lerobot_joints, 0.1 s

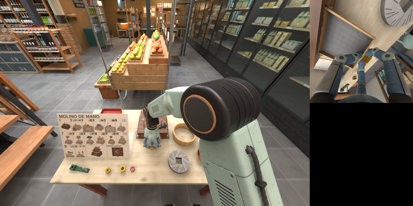R joints -27 28 103 2 51 -154, 367 227 99, -21 1 -98, -98 0 21, 13, tips 0 -5 145, 17 10 145, -16 10 145. Torso joints 222. Base. Head 0 41. Camera 60 210 717, 75 0 -66, 0 -100 0
{"j1.pos": -26.9, "j2.pos": 27.9, "j3.pos": 102.7, "j4.pos": 2.0, "j5.pos": 51.3, "j6.pos": -154.2, "grip.pos": 9, "thumb_x.pos": 0.0, "thumb_y.pos": -5.2, "thumb_z.pos": 145.0, "index_x.pos": 16.8, "index_y.pos": 9.6, "index_z.pos": 145.1, "middle_x.pos": -16.1, "middle_y.pos": 9.7, "middle_z.pos": 145.3, "t1.pos": 221.6, "forward.pos": 0.0, "left.pos": 0.0, "turn_left.pos": 0.0, "pan.pos": -0.1, "tilt.pos": 41.4}

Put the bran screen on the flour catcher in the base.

{"j1.pos": -27.8, "j2.pos": 26.8, "j3.pos": 105.6, "j4.pos": -0.3, "j5.pos": 46.6, "j6.pos": -151.8, "grip.pos": 19, "thumb_x.pos": 0.0, "thumb_y.pos": 15.1, "thumb_z.pos": 131.8, "index_x.pos": -22.2, "index_y.pos": -7.4, "index_z.pos": 112.2, "middle_x.pos": 23.8, "middle_y.pos": -7.4, "middle_z.pos": 111.4, "t1.pos": 221.6, "forward.pos": 0.0, "left.pos": 0.2, "turn_left.pos": 0.0, "pan.pos": -0.1, "tilt.pos": 41.4}
